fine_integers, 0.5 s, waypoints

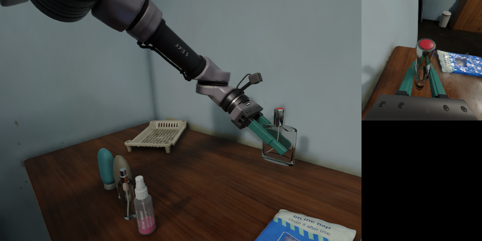R 758 -693 853, -38 -71 -59, -88 47 0, 30. Camera 267 -608 1069, 91 30 -29, 29 -95 -8
75790,-69254,85297,11641,-19425,5893,2976

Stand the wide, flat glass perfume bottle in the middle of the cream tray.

85275,-54548,88481,15458,-17352,7819,2700
